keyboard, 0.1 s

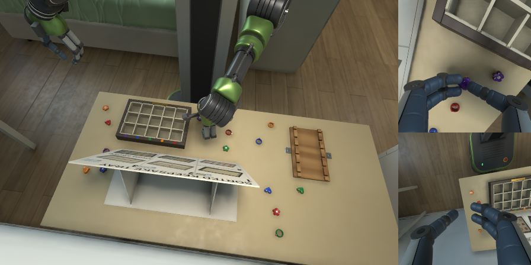R -377 486 521, 0 100 1, 98 0 -20, 22, tips 0 -20 146, 12 19 146, -12 19 146. L 49 702 395, 0 100 -2, -21 2 98, 7, tips 0 12 129, 12 -12 131, -12 -11 130. Base. Camera 730, 3 88 48, 100 -3 0

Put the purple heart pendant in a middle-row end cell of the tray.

R> r1 q3 L> a4 r1 w1 k2 e9 j1 x7
